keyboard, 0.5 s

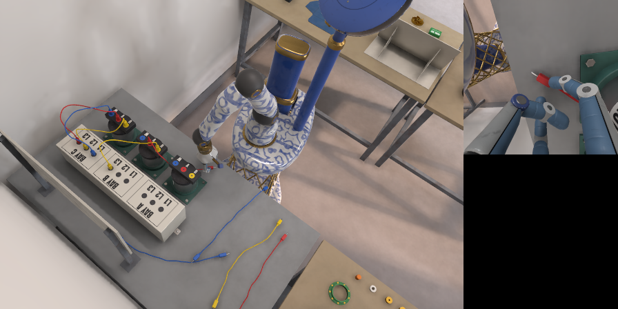R 23 1443 742, 17 99 4, -96 17 -22, 34, tips 0 28 103, 20 11 146, -20 12 147. Base. Camera 1488, 7 87 48, 100 -8 0

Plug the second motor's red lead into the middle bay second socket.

> d3 f28 x1
